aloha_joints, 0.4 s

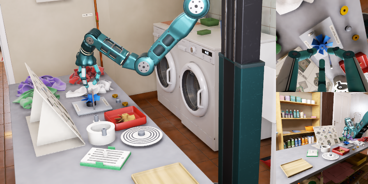R joints 23 37 90 -19 -90 -157, 548 -238 948, 0 -1 -100, -61 79 -1, 35, tips 0 -25 152, 22 13 152, -22 13 152. Torso joints 668. Base. Camera 624 1483 1514, -17 -92 -35, -98 20 -7
[0.401, 0.638, 1.577, -0.327, -1.579, -2.739, 0.23, 0.000, -0.025, 0.152, 0.022, 0.013, 0.152, -0.022, 0.013, 0.152, 0.668, 0.000, 0.000, 0.000]

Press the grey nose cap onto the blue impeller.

[0.435, 0.606, 1.737, -0.309, -1.698, -2.806, 0.24, 0.000, -0.025, 0.152, 0.023, 0.013, 0.152, -0.023, 0.013, 0.152, 0.668, 0.000, 0.000, 0.000]
